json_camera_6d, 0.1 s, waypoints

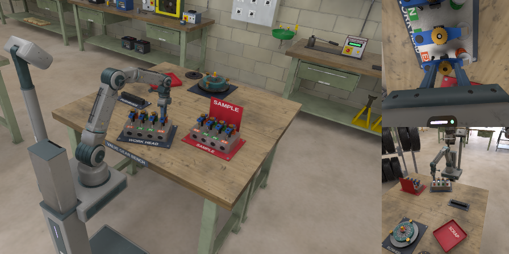R -170 -84 1776, -6 84 54, 22 -51 83, 39. Base. Camera 2050, 6 -83 -55
{"arm": {"position": [-0.170, -0.084, 1.776], "rotation": [-0.972, -0.173, 0.156, 0.225, -0.515, 0.827], "gripper": 0.039}, "base": [0.000, 0.000, 0.000]}

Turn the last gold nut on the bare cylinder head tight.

{"arm": {"position": [-0.170, -0.084, 1.777], "rotation": [-0.953, -0.212, 0.217, 0.297, -0.506, 0.810], "gripper": 0.025}, "base": [0.000, 0.000, 0.000]}
